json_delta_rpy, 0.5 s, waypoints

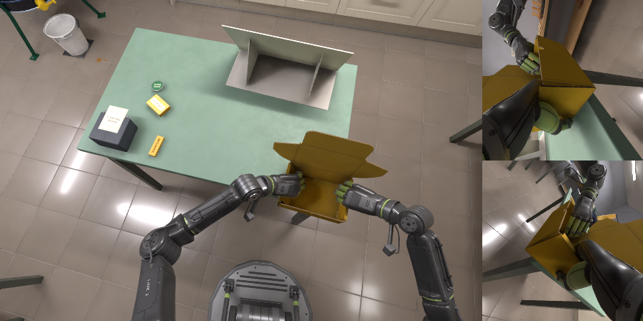R 493 -234 36, 39 7 -92, 19 97 16, 5, tips 16 39 122, 20 58 123, 4 59 124, -12 61 121, -27 63 109. L 536 -51 20, 55 -18 -81, 22 97 -6, 33, tips 15 -22 125, 21 -71 126, 4 -68 125, -13 -65 122, -28 -66 109. Base. Camera 289 55 909, 33 7 -94, 9 -99 -4

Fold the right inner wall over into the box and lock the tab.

{"right": {"position": {"x": 3.0, "y": 0.9, "z": -1.8}, "rotation": {"roll": -4.3, "pitch": -5.3, "yaw": -0.2}, "grip": 0.00, "thumb": {"thumb_x": 0.9, "thumb_y": 12.9, "thumb_z": -3.7}, "index": {"index_x": -0.1, "index_y": -4.4, "index_z": -0.5}, "middle": {"middle_x": 0.7, "middle_y": -3.5, "middle_z": -0.5}, "ring": {"ring_x": -0.1, "ring_y": -2.8, "ring_z": -0.7}, "little": {"little_x": 0.7, "little_y": -3.0, "little_z": -0.2}}, "left": {"position": {"x": -0.1, "y": -0.3, "z": -6.3}, "rotation": {"roll": -0.2, "pitch": -0.8, "yaw": -0.1}, "grip": 0.19, "thumb": {"thumb_x": 0.9, "thumb_y": -3.9, "thumb_z": -0.5}, "index": {"index_x": 0.0, "index_y": 0.9, "index_z": -0.1}, "middle": {"middle_x": 0.0, "middle_y": 0.3, "middle_z": -0.1}, "ring": {"ring_x": 0.0, "ring_y": -0.4, "ring_z": 0.0}, "little": {"little_x": 0.0, "little_y": 0.1, "little_z": 0.0}}, "base": {"forward": 0.0, "left": 0.1, "turn_left": 0.0}}
